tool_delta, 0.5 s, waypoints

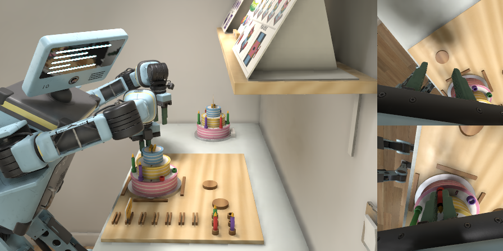R -176 560 1309, 1 100 -1, 89 0 46, 11. L -131 479 1494, 1 100 0, 67 0 -74, 50. Base. Camera 676, -1 32 95, 100 2 0

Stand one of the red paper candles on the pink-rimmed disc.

R500500500500500500511 L500500500500500500500 B500500500
